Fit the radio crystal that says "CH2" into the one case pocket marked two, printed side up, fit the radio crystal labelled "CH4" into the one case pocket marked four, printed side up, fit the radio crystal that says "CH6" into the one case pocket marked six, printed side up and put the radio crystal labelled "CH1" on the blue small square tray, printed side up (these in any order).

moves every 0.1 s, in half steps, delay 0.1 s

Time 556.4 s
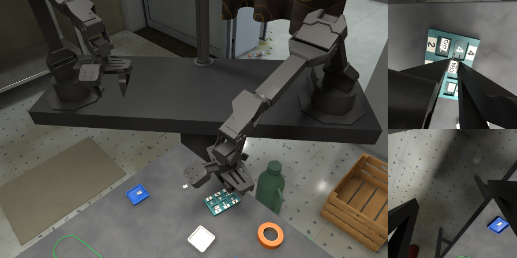C543 R436628423503600499599497487066 L517664360501600498546498411010

L500512494
hold
hold
hold
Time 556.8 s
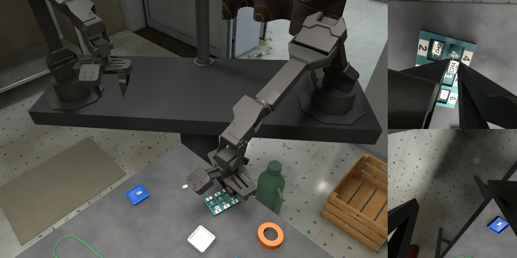C543 R436628423503600499599497487066 L517667360502600499547498412010

L499498496
L499504498
L500510500
L499510498
L499508498498500501500
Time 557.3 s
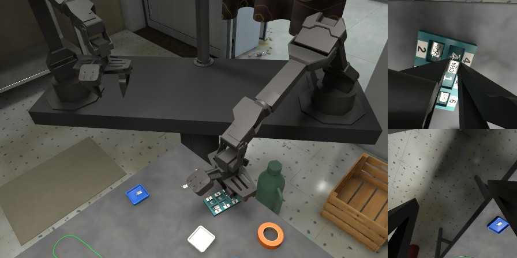C543 R436628423503600499599497487066 L517669360501600498547498412010

hold
hold
L497496499
hold
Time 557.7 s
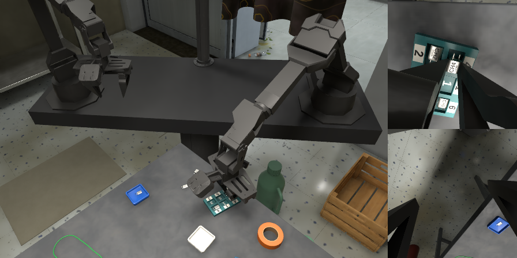C543 R436628423503600499599497487066 L517670360502600498547498412010

hold
L497490499498500501505
L497486499
L496484499499500503500
hold
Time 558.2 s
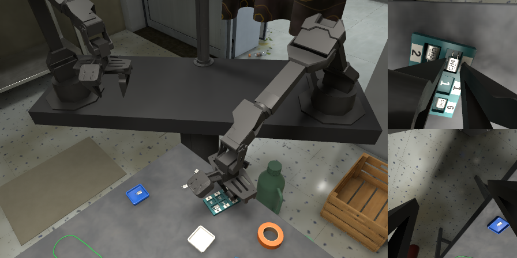C543 R436628423503600499599497487066 L517670360502600498547498412015

hold
L492458494496502506500
L492432494494502506500
L500404500
L512378511494500506540
L536368530494500506540
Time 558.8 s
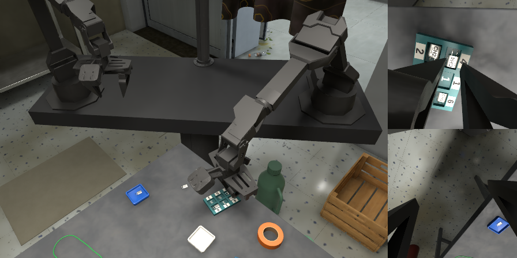C543 R436628423503600499599497487066 L518663361502600498547498412023

L560372549496500506540
L569388556494500506513
L567406552
L553428541496500506500
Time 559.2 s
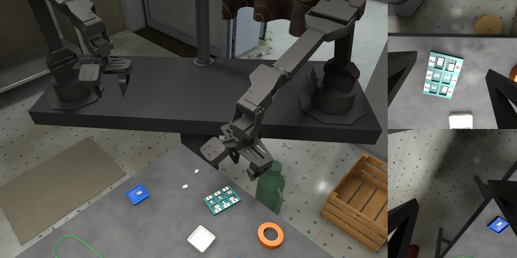C543 R436628423503600499599497487066 L528648369501600498547497412066

L537442527
L522456515497500503500
hold
hold
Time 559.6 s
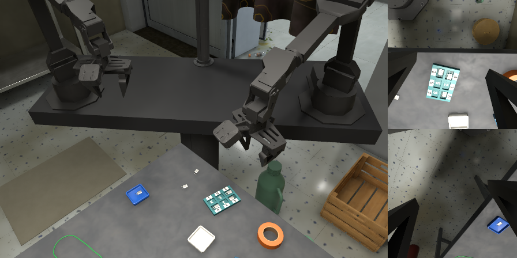C543 R436628423503600499599497487066 L533644373501600498547498412066

hold
hold
hold
hold
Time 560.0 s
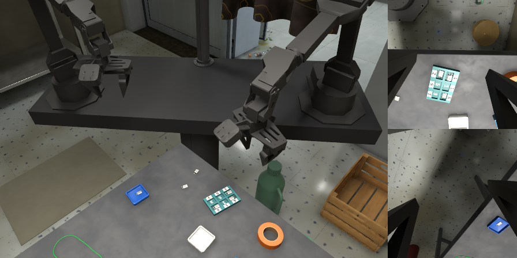C543 R436628423503600499599497487066 L533644373501600498547498412066

hold
hold
hold
hold
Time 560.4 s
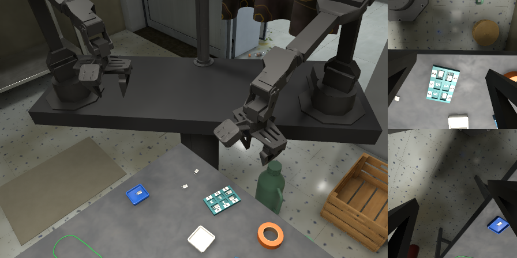C543 R436628423503600499599497487066 L533644373501600498547498412066

done
